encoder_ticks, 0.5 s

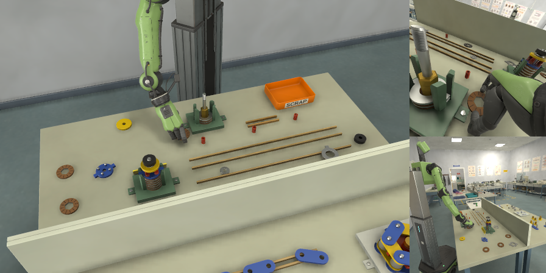R joints -31 35 41 24 76, 114 -521 798, 19 20 -96, 73 -68 0, 31, tips 16 15 108, 16 78 107, 7 43 72, -10 40 64. Torso joints 937. Base. Camera 635 -1286 1749, -34 60 -72, 88 48 -1
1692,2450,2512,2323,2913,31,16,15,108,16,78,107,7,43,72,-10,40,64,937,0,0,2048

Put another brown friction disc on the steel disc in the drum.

1616,2494,2618,2309,2918,16,15,19,108,16,74,106,7,44,67,-10,41,59,937,0,0,2048
